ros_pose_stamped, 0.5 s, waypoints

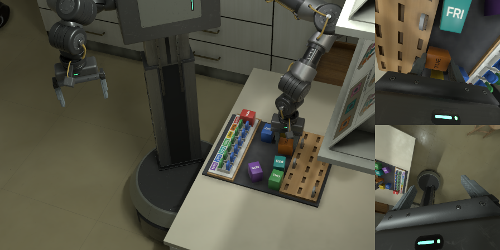R 543 -327 521, 0 0 -100, 0 -100 0, 110. L 471 319 56, 0 0 -100, -50 -87 0, 51. Base. Camera 1781 -226 1606, -69 10 -71, 22 97 -7
right_pose: {position: {x: 0.5426, y: -0.3266, z: 0.5206}, orientation: {x: -1.000, y: 0.000, z: 0.000, w: 0.000}}
right_gripper: {position: 0.1100}
left_pose: {position: {x: 0.4710, y: 0.3185, z: 0.0557}, orientation: {x: 0.967, y: -0.257, z: -0.001, w: 0.001}}
left_gripper: {position: 0.0506}
base: {forward: 0.0000, left: 0.0000, turn_left: 0.000}

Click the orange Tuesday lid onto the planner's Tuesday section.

right_pose: {position: {x: 0.5423, y: -0.3268, z: 0.5207}, orientation: {x: -1.000, y: 0.000, z: 0.000, w: 0.000}}
left_pose: {position: {x: 0.4391, y: 0.2923, z: 0.1166}, orientation: {x: 0.963, y: -0.269, z: -0.003, w: -0.001}}
left_gripper: {position: 0.0406}
